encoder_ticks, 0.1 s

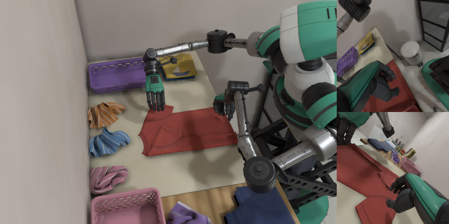R joints 74 52 -57 73 124 -79 -78, 570 -218 821, -1 30 -95, 1 95 30, 24, tips 15 28 125, 21 66 126, 4 66 125, -13 67 122, -28 69 109. L joints 82 17 -78 123 69 -78 10, 302 -109 821, 0 16 -99, 0 99 16, 24, tips 15 -27 124, 21 -66 125, 4 -66 125, -13 -67 122, -28 -69 109. Torso joints 150. Base. Camera 733 790 1772, -14 -71 -69, -98 19 0
2896,2643,1395,2882,3456,1151,1157,24,15,28,125,21,66,126,4,66,125,-13,67,122,-28,69,109,2976,2244,1162,3443,2828,1155,2167,24,15,-27,124,21,-66,125,4,-66,125,-13,-67,122,-28,-69,109,150,0,0,2048

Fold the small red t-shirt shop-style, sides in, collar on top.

2916,2644,1384,2866,3422,1124,1160,23,15,28,125,21,65,125,4,66,126,-13,66,122,-28,68,109,2957,2221,1157,3424,2798,1193,2168,23,15,-27,124,21,-66,126,4,-65,125,-13,-66,122,-28,-68,109,150,0,0,2048
